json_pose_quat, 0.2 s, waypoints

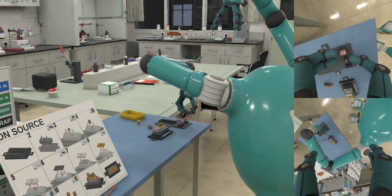R 283 64 507, -3 26 -97, -99 -15 -1, 126, tips 0 -75 146, 12 74 147, -12 74 147. L 508 130 55, 0 0 -100, -95 -31 0, 27, tips 0 23 129, 12 -22 131, -12 -21 130. Base. Camera -1019 911 567, 91 -33 -24, -35 -94 -1
{"right": {"position": [0.283, 0.064, 0.507], "rotation": [0.089, -0.751, 0.648, 0.095], "gripper": 0.126, "thumb": [0.000, -0.075, 0.146], "index": [0.012, 0.074, 0.147], "middle": [-0.012, 0.074, 0.147]}, "left": {"position": [0.508, 0.130, 0.055], "rotation": [0.001, -0.810, 0.587, 0.002], "gripper": 0.027, "thumb": [0.000, 0.023, 0.129], "index": [0.012, -0.022, 0.131], "middle": [-0.012, -0.021, 0.130]}, "base": [0.000, 0.000, 0.000]}

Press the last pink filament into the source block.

{"left": {"position": [0.507, 0.131, 0.056], "rotation": [0.001, -0.810, 0.586, 0.001]}}
